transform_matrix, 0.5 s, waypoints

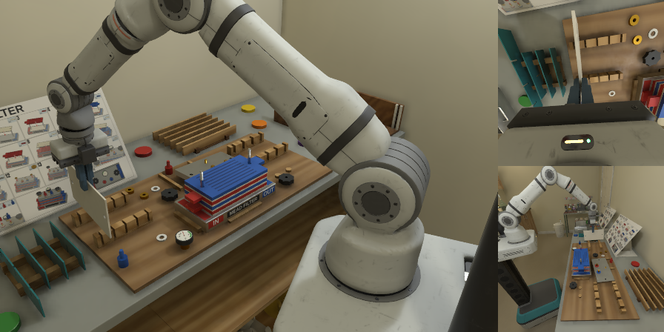R 701 -69 160, 6 -2 -100, -45 -89 -1, 3. Base. Camera 55 580 703, 31 -81 -50, -93 -36 1
matrix: 0.893 -0.447 0.057 0.701 -0.447 -0.895 -0.019 -0.069 0.059 -0.009 -0.998 0.160; gripper: 0.003
base: 0.000 0.000 0.000

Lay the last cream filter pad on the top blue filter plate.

matrix: 0.595 -0.664 0.453 0.634 -0.702 -0.704 -0.110 -0.126 0.392 -0.252 -0.885 0.192; gripper: 0.000
